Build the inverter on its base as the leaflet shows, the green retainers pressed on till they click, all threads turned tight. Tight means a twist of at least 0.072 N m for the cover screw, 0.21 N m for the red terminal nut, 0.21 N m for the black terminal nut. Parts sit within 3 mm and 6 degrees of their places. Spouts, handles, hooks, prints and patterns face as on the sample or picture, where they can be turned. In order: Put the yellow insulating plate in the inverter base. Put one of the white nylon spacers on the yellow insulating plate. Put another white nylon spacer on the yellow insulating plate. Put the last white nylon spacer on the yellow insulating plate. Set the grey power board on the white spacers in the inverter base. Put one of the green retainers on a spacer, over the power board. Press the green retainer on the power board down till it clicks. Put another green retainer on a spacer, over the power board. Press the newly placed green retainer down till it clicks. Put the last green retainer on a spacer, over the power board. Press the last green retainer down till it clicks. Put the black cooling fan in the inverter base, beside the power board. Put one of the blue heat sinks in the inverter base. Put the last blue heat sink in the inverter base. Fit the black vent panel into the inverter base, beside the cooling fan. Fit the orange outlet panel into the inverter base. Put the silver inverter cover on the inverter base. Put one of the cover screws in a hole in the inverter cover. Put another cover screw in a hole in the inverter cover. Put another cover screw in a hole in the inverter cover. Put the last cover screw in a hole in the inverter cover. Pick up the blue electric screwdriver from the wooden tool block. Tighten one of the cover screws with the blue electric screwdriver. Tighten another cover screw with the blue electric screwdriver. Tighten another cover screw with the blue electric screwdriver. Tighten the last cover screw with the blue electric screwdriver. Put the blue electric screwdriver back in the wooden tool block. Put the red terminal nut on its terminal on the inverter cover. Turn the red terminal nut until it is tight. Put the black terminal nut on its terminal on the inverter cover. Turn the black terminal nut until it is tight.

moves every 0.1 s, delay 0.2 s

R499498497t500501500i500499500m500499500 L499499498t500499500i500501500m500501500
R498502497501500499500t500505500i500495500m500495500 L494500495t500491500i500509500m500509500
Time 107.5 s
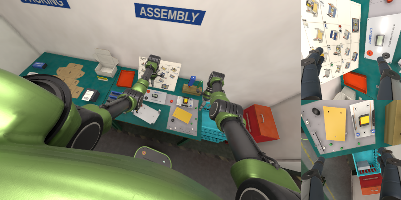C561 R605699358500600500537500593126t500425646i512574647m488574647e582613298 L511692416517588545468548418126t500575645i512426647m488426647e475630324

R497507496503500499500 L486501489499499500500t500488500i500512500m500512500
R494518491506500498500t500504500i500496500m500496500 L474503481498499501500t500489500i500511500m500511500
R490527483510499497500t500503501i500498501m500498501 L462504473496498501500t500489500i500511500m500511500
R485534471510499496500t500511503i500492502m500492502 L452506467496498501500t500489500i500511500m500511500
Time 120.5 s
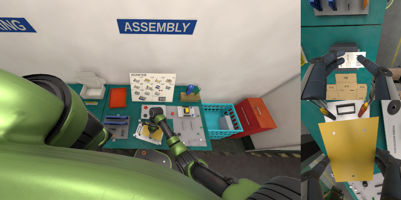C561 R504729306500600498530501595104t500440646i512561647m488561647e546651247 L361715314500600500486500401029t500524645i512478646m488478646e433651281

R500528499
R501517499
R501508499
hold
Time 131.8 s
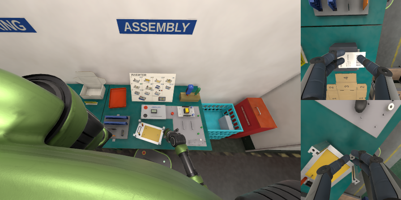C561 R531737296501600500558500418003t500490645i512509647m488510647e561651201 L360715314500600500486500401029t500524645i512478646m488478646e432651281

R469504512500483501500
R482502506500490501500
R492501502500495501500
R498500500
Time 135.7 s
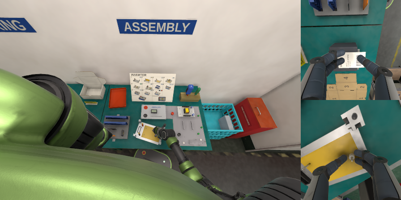C561 R516747302500600500578500438020t500481646i512517647m488518647e559654218 L360715314500600500486500401029t500524645i512478646m488478646e432651281

R500496498t500501499i500499499m500500499
R500489498t500505499i500496499m500496499
R503482498500499500500i500495499
R508479499500497500500
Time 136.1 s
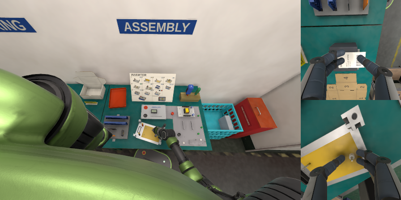C561 R516746302500600500578500438026t500478645i512521646m488520646e559654218 L360715314500600500486500401029t500524645i512478646m488478646e432651281

R519482498500494500500t500499501i500501501m500501501
R535489496500489500500t500502500i500499500m500499500
R551495494500484500500t500500501i500500501m500500501
R561498493500480500500t500502500i500498500m500498500
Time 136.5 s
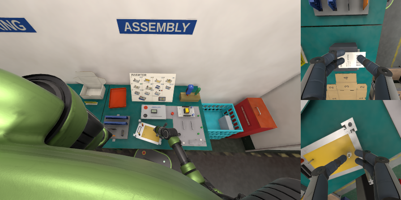C561 R519740302500600500581500441020t500481645i512518646m488518646e559654215 L360715314500600500486500401029t500524645i512478646m488478646e432651281

R566499492500478500500t500499500i500500501m500501500
R568500492500477500500
R569500492500477500500t500499500i500501500m500501500
R570500492500477499500
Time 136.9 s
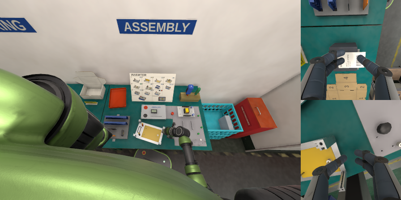C561 R539739299500600500592500461018t500482645i512517647m488517646e556653211 L360715314500600500486500401029t500524645i512478646m488478646e432651281

R570500492500477499500
R570500492499477499500
R570501492499477499500
R571501492499477499500
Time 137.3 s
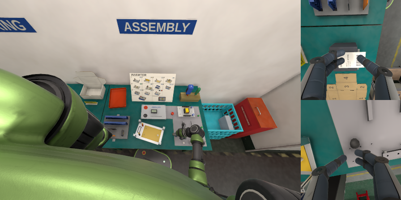C561 R562739297499600501599501486019t500481645i512517647m488518646e553654216 L360715314500600500486500401029t500524645i512478646m488478646e432651281

R571502492499477499500
R570502492499477499500
R567503492499478499500
R561502493499480499500
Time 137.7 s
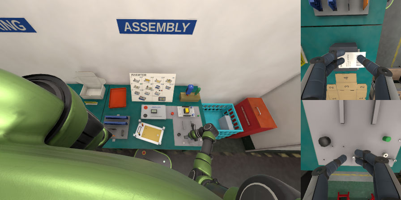C561 R585740294499600501599501512019t500481645i512518647m488518646e557654228 L360715314500600500486500401029t500524645i512478646m488478646e432651281

R551502494499484498500
R539501495499488498500
R526501496499491499500
R515500498
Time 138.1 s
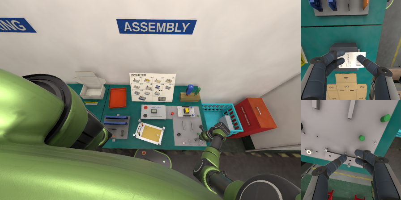C561 R604741292499600500594501533019t500481645i512518647m488518646e566653238 L360715314500600500486500401029t500524645i512478646m488478646e432651281

hold
hold
hold
R500506499
